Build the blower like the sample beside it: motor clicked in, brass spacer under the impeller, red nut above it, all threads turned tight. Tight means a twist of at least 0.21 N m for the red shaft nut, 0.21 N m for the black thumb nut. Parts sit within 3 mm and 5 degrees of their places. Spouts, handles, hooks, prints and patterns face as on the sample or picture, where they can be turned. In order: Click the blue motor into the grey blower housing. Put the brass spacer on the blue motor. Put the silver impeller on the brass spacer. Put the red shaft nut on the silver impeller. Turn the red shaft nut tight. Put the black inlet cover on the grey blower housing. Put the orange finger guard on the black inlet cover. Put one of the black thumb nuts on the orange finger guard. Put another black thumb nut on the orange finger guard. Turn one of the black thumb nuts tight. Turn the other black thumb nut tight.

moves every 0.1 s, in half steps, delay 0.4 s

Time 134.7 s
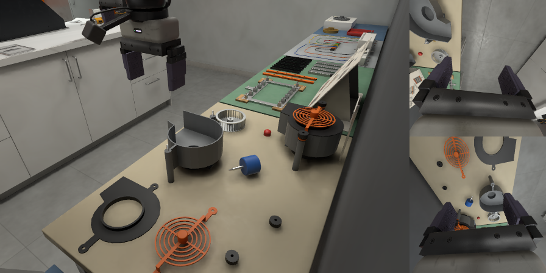C533 R474548370500600500416500555094e479474293 L437540460500600500416500555094e356504466

hold
B501500498
B504500493
B508500486
B513500479
B518500473
B522501466
B527502460
B531503454
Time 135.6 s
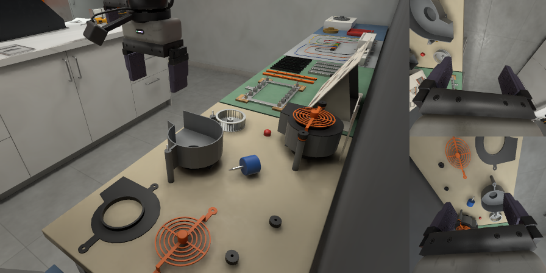C533 R477548368500600500418500558094e479474291 L442540459500600500419500558094e362504468

B536504448
B541506442
B545509438
B549513433
B552516429
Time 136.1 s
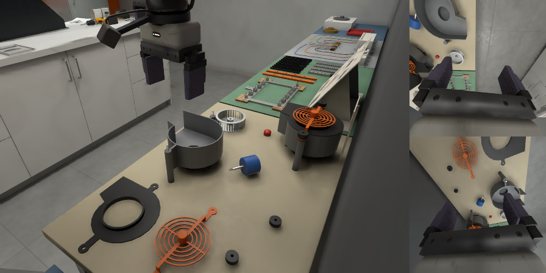C533 R486548360500600500429500570094e476475284 L467540455500600500429500570094e389504477

B556519425
B558524423
B559530420
B559534418
B559538417
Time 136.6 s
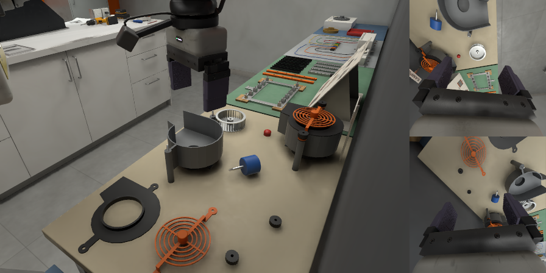C533 R497548351500600500449500586094e467475279 L502540448500600500449500586094e432504489

B558543416
B555547416
B551549416
B547551417
B543554418
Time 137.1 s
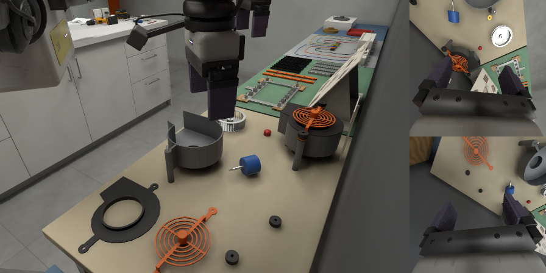C533 R500548346501600500481500598094e450475287 L538540435500600500481500598094e481504497

B538554420
B533553423
B527552426
B522550430
B518546433
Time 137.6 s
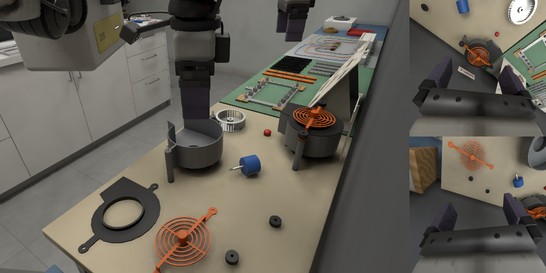C533 R493548348501600500509500600094e427475307 L555540424500600500509500600094e522504498

B515543438
B511539443
B508535449
B506530455
B504526460
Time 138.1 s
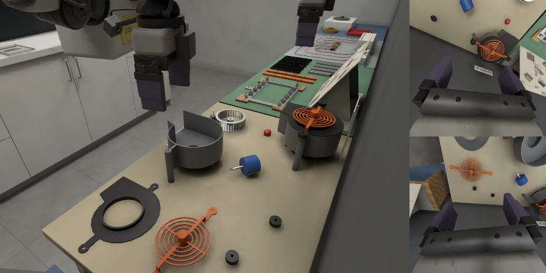C533 R480548355501600500535500594094e406475333 L559540412500600500535500594094e546504492

B502522466
B501517473
B501512480
B500508487
B500504494
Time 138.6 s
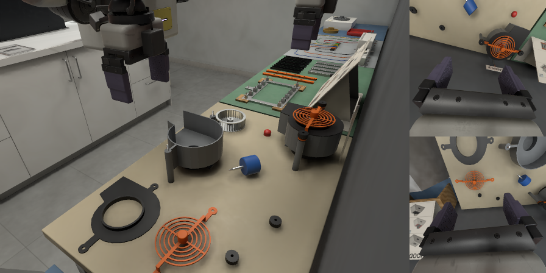C533 R468548362500600500550500587094e391475353 L555540405500600500550500587094e557504486

hold
hold
hold
hold
hold
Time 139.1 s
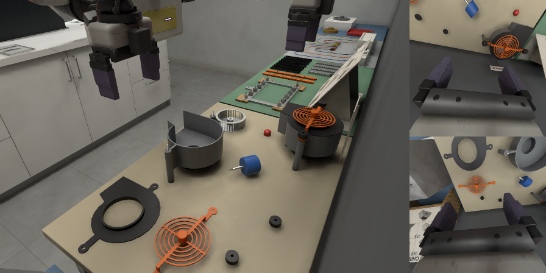C533 R465548364500600500553500585094e388474358 L554540403500600500553500585094e559504484

hold
R500506500e500506500 L500506500e500506500
R500520500e500520500 L500520500e500520500
R500536500e500536500 L500536500e500536500
R500548500e500544498 L500548500e500546500
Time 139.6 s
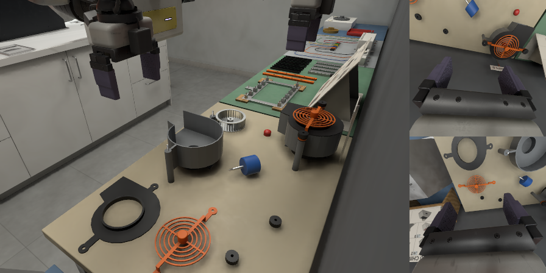C533 R465548364500600500553500585094e388474358 L554540403500600500553500585094e559504484

R500552500e502546498 L500552500e502548500
R500548500e502544498 L500550500e502546500
R500542500e500542500 L500542500e500542500
R500538500e498540502 L500538500e500540500
R500532500e497540504 L500532500e500536500
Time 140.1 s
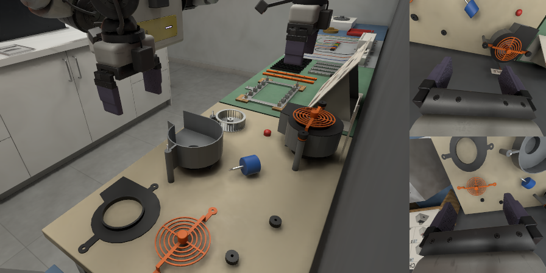C533 R465560364500600500553500585094e388484358 L554552403500600500553500585094e559513484

R500520500e495528503 L500518500e498524500
R500506500
hold
hold
hold
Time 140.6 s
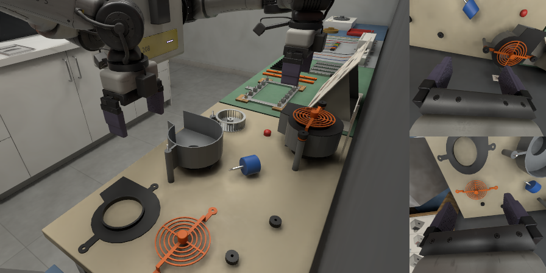C533 R465568364500600500553500585094e388494358 L554560403500600500553500585094e559523484

L498504502500498500474
L494514501500494500500
L490530500500488500500
L482550500500478500500
L473566503500470500500
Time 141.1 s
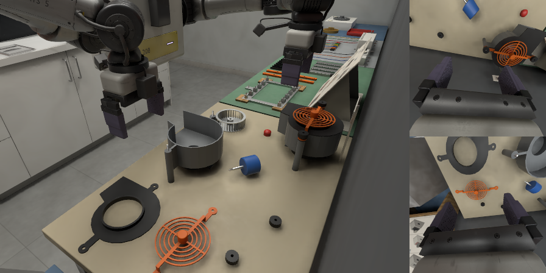C533 R465568364500600500553500585094e388494358 L554560403500600500553500585094e559523484

L471574502500466500500
L471576502500464500500
L471576502500464500500e500536498
L469576502500466500500e498532498
L471576500500466500500
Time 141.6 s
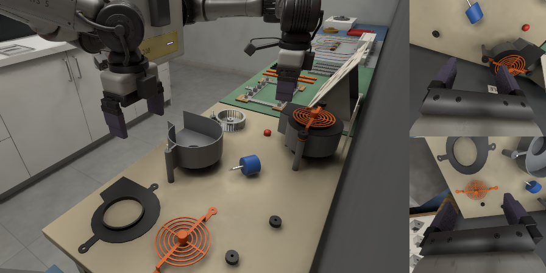C533 R465568364500600500553500585094e388494358 L548574404500600500533500594069e560531485

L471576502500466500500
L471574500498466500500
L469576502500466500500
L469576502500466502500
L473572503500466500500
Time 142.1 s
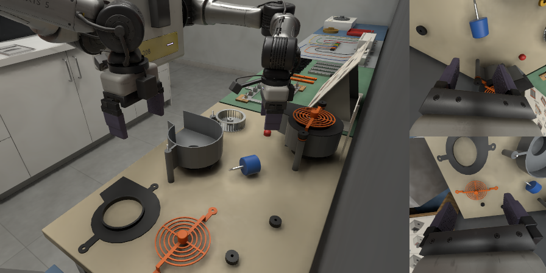C533 R465568364500600500553500585094e388495358 L540595404500600500501500600068e559542483

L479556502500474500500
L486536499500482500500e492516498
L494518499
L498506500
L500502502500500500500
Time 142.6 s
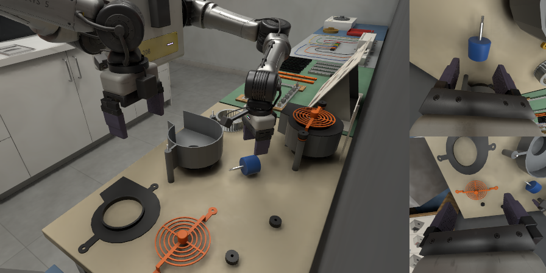C533 R465568364500600500553500585094e388495358 L533614405500600500471500596068e556554482

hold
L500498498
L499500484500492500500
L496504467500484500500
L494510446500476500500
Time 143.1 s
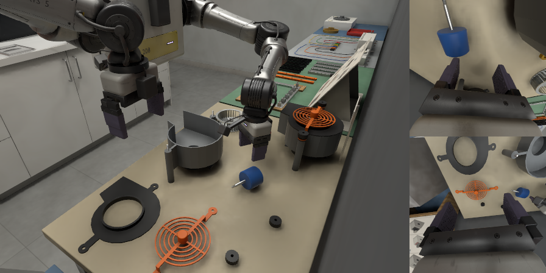C533 R465568364500600500553500585094e388494358 L532616405500600500467500594068e555554481

L492516435498470500500
L494528448498476500500
L498540469500486500500
L500548488500494500500
L499550496
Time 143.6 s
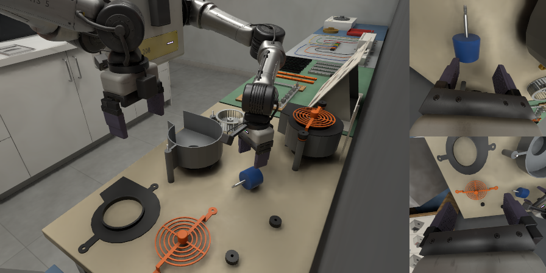C533 R465568364500600499553500585094e388494358 L531619393500600500449500586068e548557473

L500544500e489518496
L500536500
L500518500
L500506500
hold
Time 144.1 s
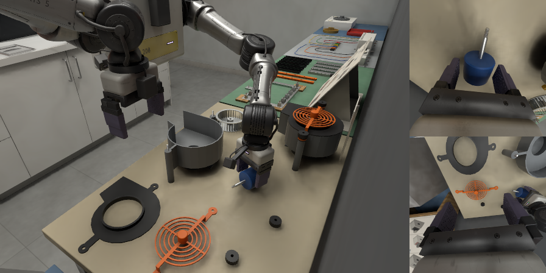C533 R465568364500600500553500585094e388494358 L530630390500600500446500584068e541563469

L500500500500500500460
L500500500500500500460
L500500500500500500460
hold
L500500500500500500460
L500500500500500500490
L500500500500500500490
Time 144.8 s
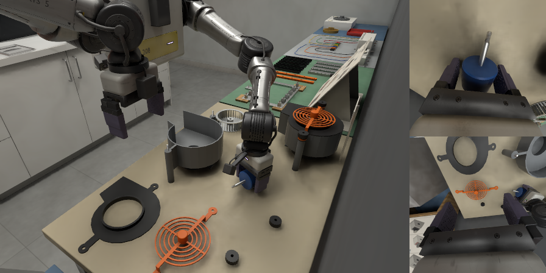C533 R465568364500600500553500585094e388494358 L531633390500600500446500584064e540564468

L500500500500500500490
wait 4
L498486502498504500500
L495470503496508501500
L493462503492518500500
L493462507487530502500
L488468508487534502500
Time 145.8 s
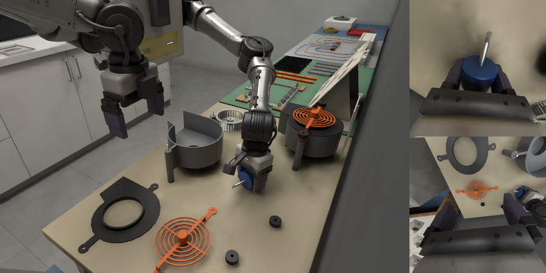C533 R465568364500600500553500585094e388494358 L530632390500600499447500585055e541564469

L486472509485534501500
L486474507486534499500e526484523
L486474507486536499500e524484523
L486476507486536497500e520488520
L486478509484534497500e522488523
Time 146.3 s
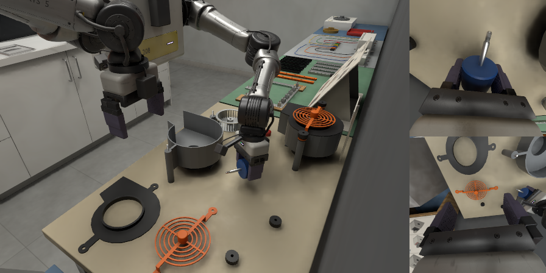C533 R465568364500600500553500585094e388494358 L527623392498599489470510595055e548561475

L486478509484532497500
L488476510485532495500
L488476508485534495500
L488478508485534493500
L486480507483532493500
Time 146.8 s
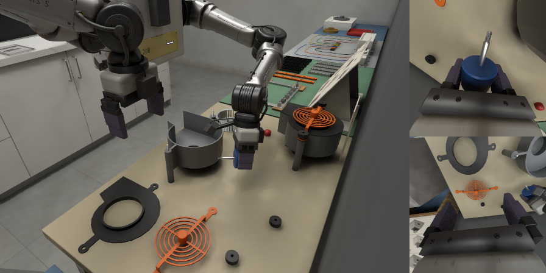C533 R465568364500600500553500585094e388494358 L523618395495597476502524597055e554557481

L486480509483532493500
L486478509484532491500
L481478513484534491500e513488517
L476480520485536491500e515486519
L473486525488536489500e513486517
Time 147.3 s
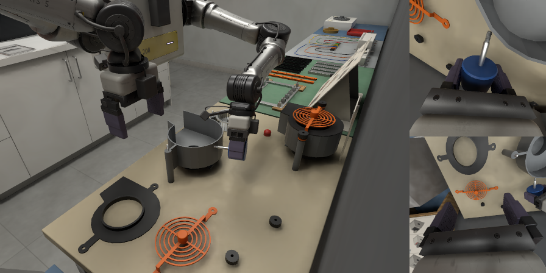C533 R465567364500600500553500585094e388494358 L520611396492592462536538585055e559556486

L472488529488538489500e513490519
L469490533488540487500e513488519
L469490531489538486500e511488516
L470490527489534486500e508488512
L473488523489532486500e508488512
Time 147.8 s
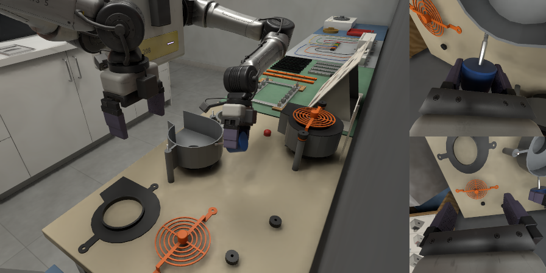C533 R465567363500600499553500585094e388494358 L518605397491586449559546566055e562552491

R499502506502500500460 L473488523489532486500e508488512
R507502514506500499460 L475486522489532486500e508486512
R521502527511500498460 L476484520487530485500e508484512
R542502545519500496460 L478480518486528487500e508482512
R559502561528502493460 L478476518484528487500e507486514
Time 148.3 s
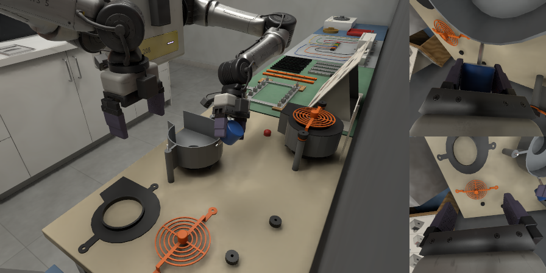C533 R465567364500600501553499585094e388494358 L513600401488578439584540535055e565550495

R568502566532502492460 L479476514483528484500e506488511
R570502571534502490500 L477478516485528485500e504488509
R571502573536502491500 L476478518485526485500e504486509
R571502573536500491500 L480478518483524482500e506486511
R572500567534500490500 L488478510480522478500
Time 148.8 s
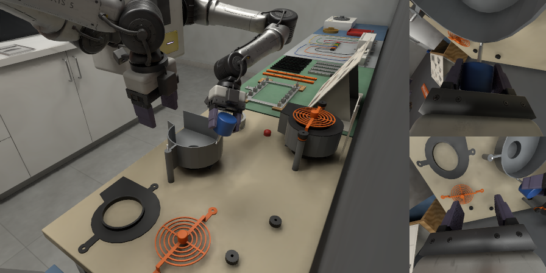C533 R480568378506597522554478582049e400492355 L509595404486569429596526507055e566547499

R569498563533502490500 L488478508480522478500
R552498549526502493500 L488480508482520480500
R533500531517500495500 L491484506485514483500
R515500515 L495490503492508490500
hold
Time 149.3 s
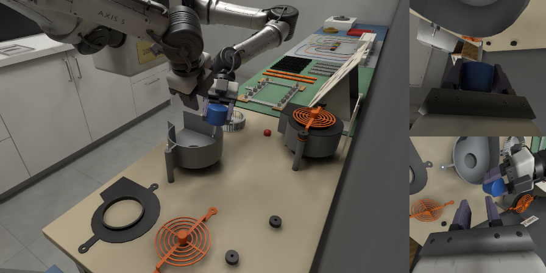C533 R497568395512586549552452571032e419496352 L505590407482561423598510484055e568545501

L500498500
hold
L500498500498502498500
R500498498502502498500 L500496500493510486500
R498496498503502496500 L500494500487520475500
R495496497505502493500 L500492500479532459500
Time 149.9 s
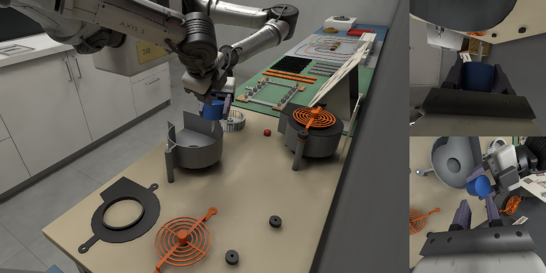C533 R501568400514582555551446567032e423498351 L503588408481557420597501477055e568544502

R493494495508502491500e482512497 L500492498474540448500e501466496
R493494493510502492500e471522490 L498490498470540443500e501468496
R495492493510502490500 L498490498468540443500e500476498
R493494495510502490500 L498492500469538441500
R493492496510502492500 L500490500467536440500
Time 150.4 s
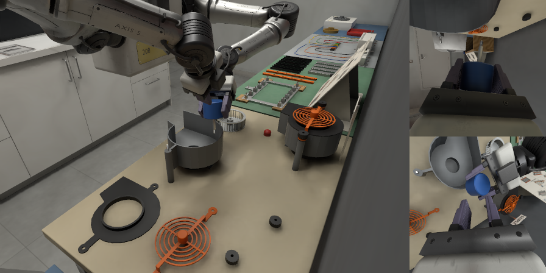C533 R500567399518580558550442565032e419500350 L503587408479552417588474461055e569540502

R493492495510502492500 L498488500467534440500
R495492493508502491500 L500490500467532439500
R495494495507502493500 L498490500465530438500e497488495
R496498497505502495500 L500492498463528438500e500488498
L500490498463528438500
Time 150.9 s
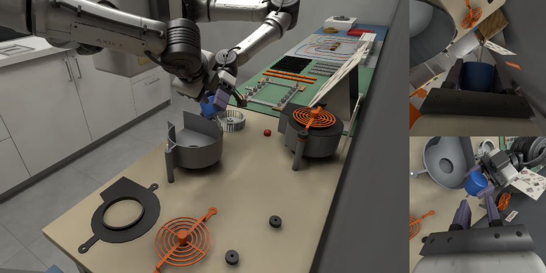C533 R498565397526571565545431557032e411507348 L503585408473539412535419454055e569535502

L500490500463526438500
L500492500461522437500
R500498500 L500490500459520437500e496486491
L500490500459518437500e493482486
L498488498462516435500e493482486
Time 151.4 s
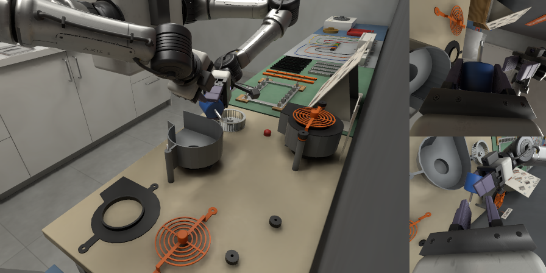C533 R498565397530568567543428554032e408509347 L503582408468526409471406483055e568533502

L498488500460514435500e491484484
L500490500459512437500e489482482
L500490500459510437500e497498493
L498490498459508439500e502512500
L500492500465506448500e506522509
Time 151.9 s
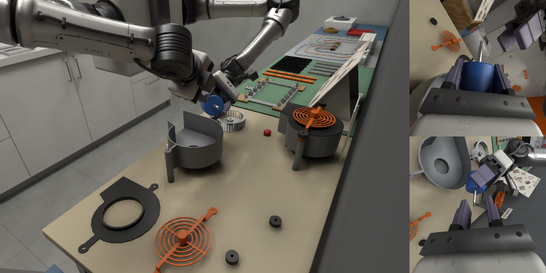C533 R498564397529568567543428554032e408509347 L502580408464512408422441523055e567528498

L500496500475504462500e504524509
L500496500485502481500
hold
hold
L502498498500500500500
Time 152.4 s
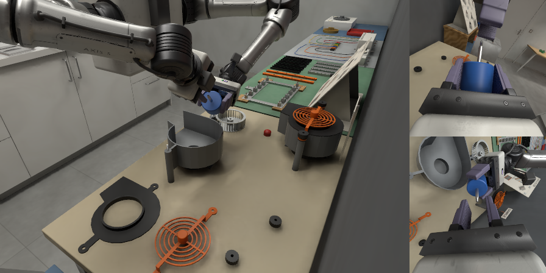C533 R498564397530568567543428554032e408510347 L502578408461501408408493539055e567531498

R500502500
R503508507 L500498500
R505514515500498500500
R508522524
R510528531
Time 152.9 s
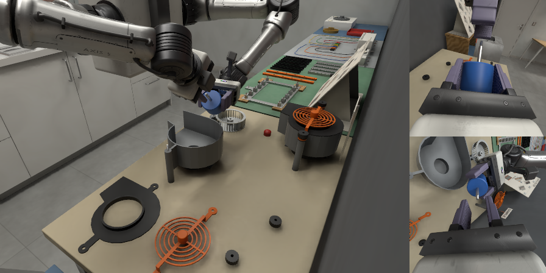C533 R498564397530568567543428554032e408510347 L502578408460500408408500540055e567532499

R512532533
R513530529
R512524523
R509518518
R504510509
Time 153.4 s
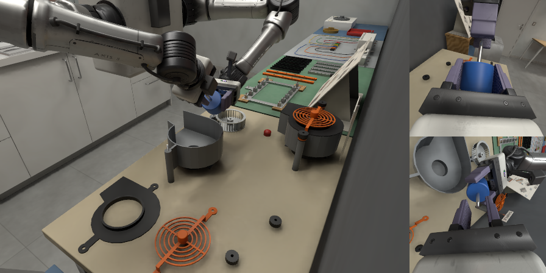C533 R500571403529568568542428555032e415510347 L502578408460500408408500540055e567532499

hold
R498500500
R498500500500500500468
R500500500
hold
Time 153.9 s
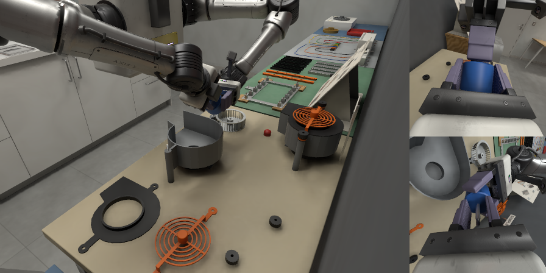C533 R502575407529568568542428555032e420510347 L502578408460500408408500540055e567532499

hold
hold
hold
hold
hold
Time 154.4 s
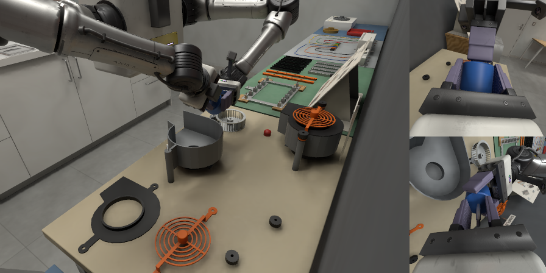C533 R502575407529568568542428555017e420510347 L502578408460500408408500540055e567532499

hold
hold
L500500500500500500517
hold
hold
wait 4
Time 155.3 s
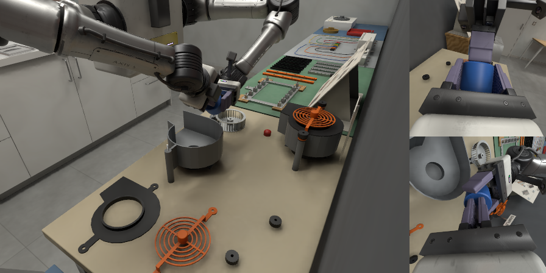C533 R501575407529568567543428555008e420510347 L502578408460500408408500540062e567532499

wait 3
L504500509
L509500518
L517500536
L522500551e525520568
L525500558e525524578
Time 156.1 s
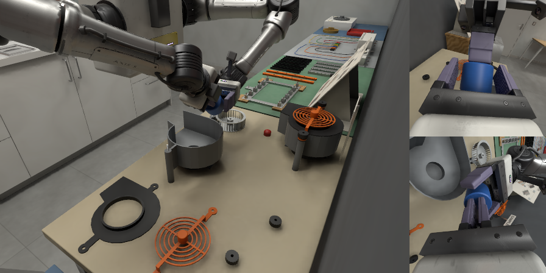C533 R502575407529568567543428555008e420510347 L502578409460500408408500540072e567532499

L526500556500500498460e520518575
L524504542505502493460e513500560
L527510530515504485460e509480549
L541520539528506473500e506452554
L556524556536510462467e503434570
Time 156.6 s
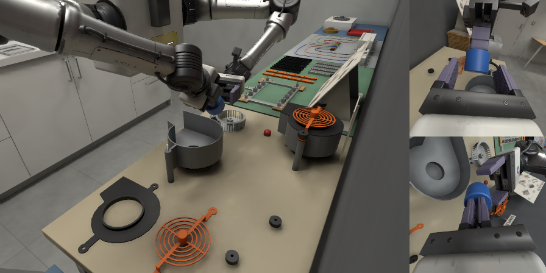C533 R502575407529568567543428555008e420509347 L509578423460501408408500540072e573535516

L566530568543516458500e499436579
L568528570545522456500e494446574
L570528571545526458500e494478574
L572530571545528460500e495500566
L573530574546530462500
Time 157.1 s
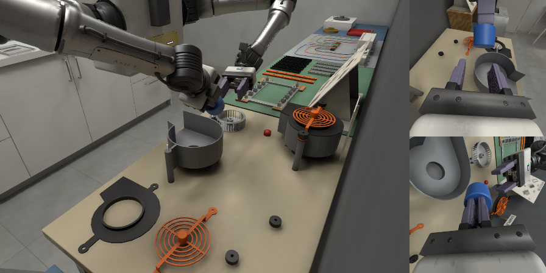C533 R502575407529568567543428555008e420509346 L520584435458535416414513549037e574523533

L573528576547534467500
L571524573547534470500
L564522568544534474500
L549516550532528482500
L533510531520518490500e501504496
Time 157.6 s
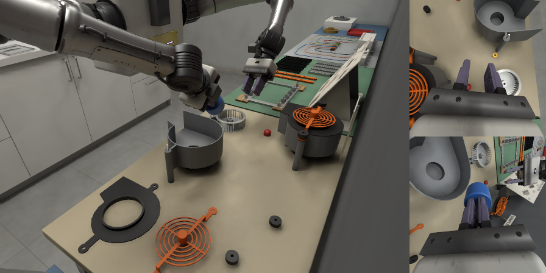C533 R502575407529568567543428555008e420509346 L539591455461579453436514576031e572520549

L515506515511508494500e502512500
Le501504496
hold
hold
hold
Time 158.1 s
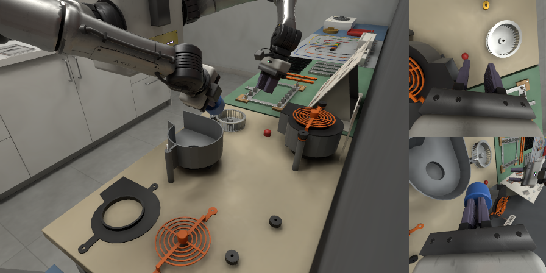C533 R502575407529568567543428555008e420509347 L551595467466593483455500589031e572518549

hold
R500494500 L500496500
R500482498e498488500 L500486500e500488500
R500468498e498472500 L500470500e500472498
R500456498e498460500 L502458498e500460498
R500444500e494456501 L502448498e500454500
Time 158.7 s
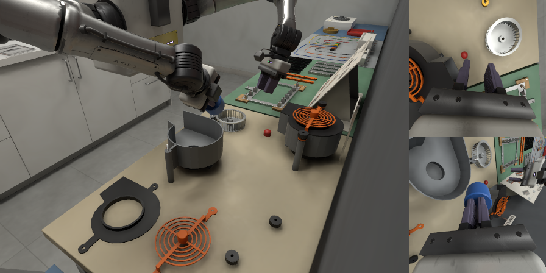C533 R502575407529568567543428555008e420509347 L551594467467593483455500589031e572518549

R500444500e494456501 L500450500e500454500
R500452500e498458500 L500454500e500456500
R500456498e498458500 L500456500e500458500
R500456498e498458500 L500458500e500458500
R500456500e498458500 L500458500e500458498
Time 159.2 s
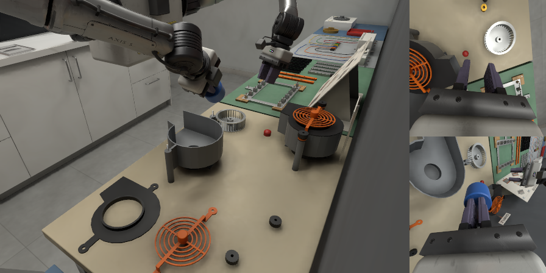C533 R502563407529568567542428555008e419498347 L551583467467593483455500589031e572507549

R500456500e498458500 L500458500e500456498
R500460500e500460500 L500460500e500458498
R500468498e502466498 L500472500e501464496
R500484500e502482498 L500486500
hold
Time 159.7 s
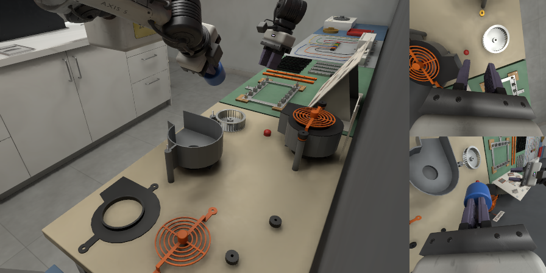C533 R502550407529568567542428555008e419487347 L551570467467593483455500589031e572495549

hold
hold
hold
hold
R498496498
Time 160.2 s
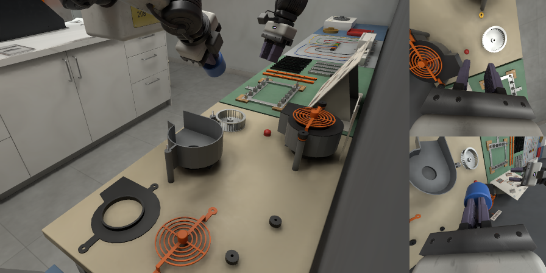C533 R502548407529568567543428555008e420482347 L551568467467593483455500589031e572490549

R497496493
R494498489500502500500
R491500484500504500500
R486500479500504500500
R483500474498506502500
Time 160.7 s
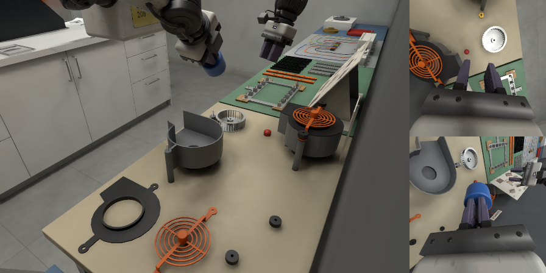C533 R501547407529568567543428555008e419482346 L551567467467593483455500589031e572490549

R480500469496506501500
R476502467496506501500
R474502466497508504500
R470502466495510503500
R469504463495510503500e454502507
